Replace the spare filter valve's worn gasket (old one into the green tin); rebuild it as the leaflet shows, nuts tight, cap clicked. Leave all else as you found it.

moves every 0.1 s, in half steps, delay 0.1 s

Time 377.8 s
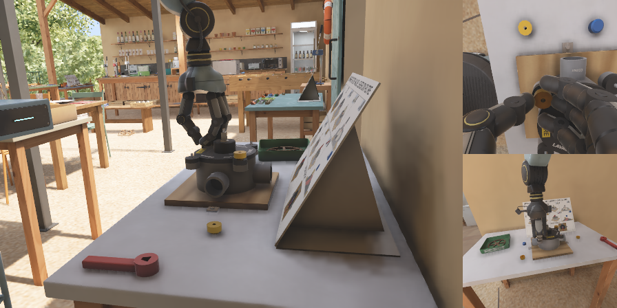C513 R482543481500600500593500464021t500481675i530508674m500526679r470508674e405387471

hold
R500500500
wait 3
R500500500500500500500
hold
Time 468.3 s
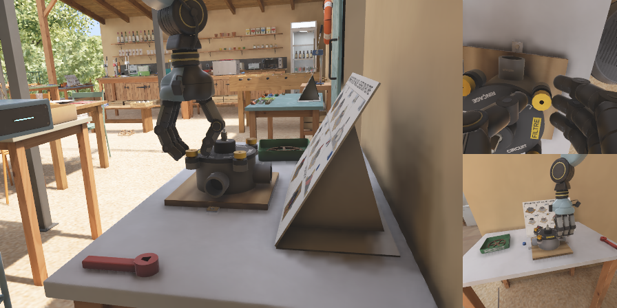C513 R476543452500600500402500518032t500471676i530527678m500526678r470526678e405391413

R503502499500504500500t500511500i500489500m500497500r500490500
R503500499500506500500t500506500i500495500m500500499r500496500
Ri500495500r500495500
R500502500500510500500t500504498i500499499m500493498r500499499
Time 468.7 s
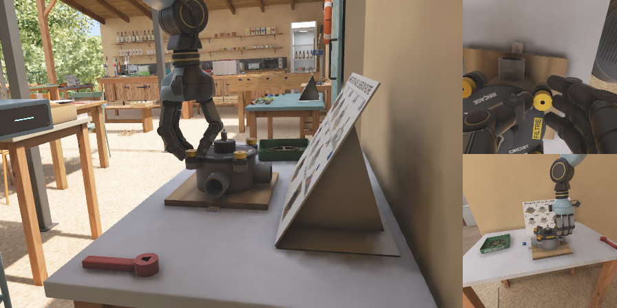C513 R477543452500600500402500520024t500479677i530518678m500527679r470518678e405391413

R498502499500540500500t500511495i500495498m500488497r500495498
R499500497500572500500t500519492i500492497m500484496r500492497
R499500497500594500500t500520491i500492497m500484495r500492497
R497500498501602498500
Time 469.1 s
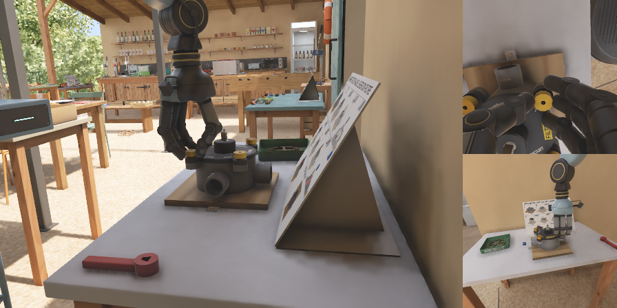C513 R477543451500600500414500552021t500482675i530512676m500527679r470512676e405390417

R496498500501606498500i500497499m500482495r500497499
R496498500500606500500m500481495
R496498500500606500500
R496498502500606500500i500499500
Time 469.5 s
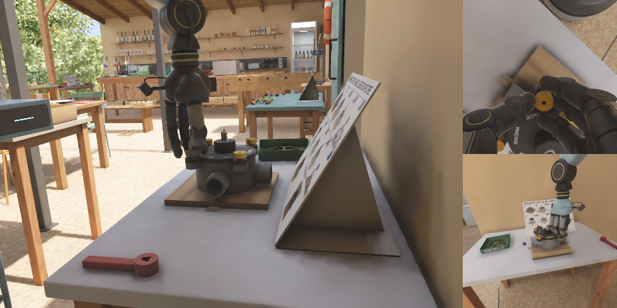C513 R476543450500600500471500596021t500483675i530507674m500527679r470508674e404387426

R496498502500606500500
R498498503500604500500
R501500505500606500500
R500500504500606500500
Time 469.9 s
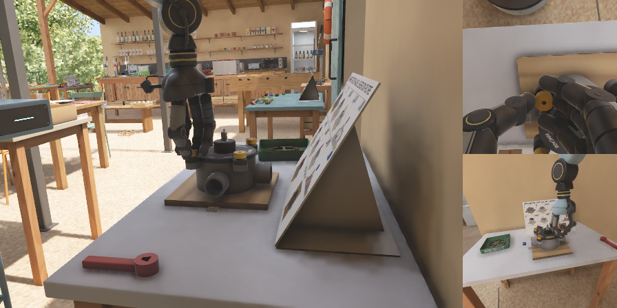C513 R475543451500600500543500590021t500483675i530507674m500527679r470508674e403384435

R501500505498606499500
R502500504498606499500
R502500504500606500500
R505500503500600500500
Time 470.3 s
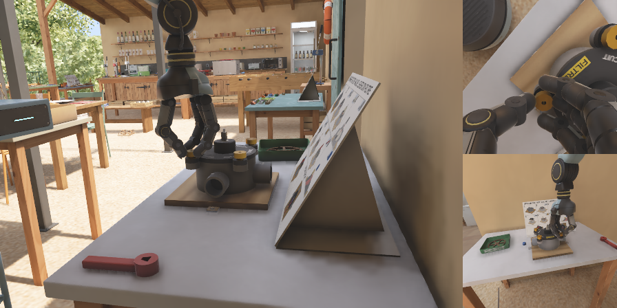C513 R474543452500600500593500537021t500483675i530507674m500527679r470508674e402383444

R505500503499566502500
R504500500
hold
R500500500500500500500
